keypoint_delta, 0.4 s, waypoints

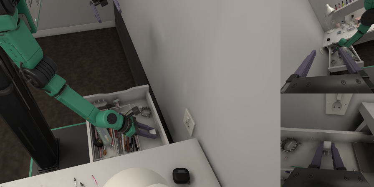R 38 792 535, 75 64 15, 20 0 -98, 25. L -135 412 855, 37 29 -88, -91 32 -27, 80. Camera 820, -1 72 70, 100 2 0

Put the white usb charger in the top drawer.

R501509501496501515502500482 L500500500500500500500500499
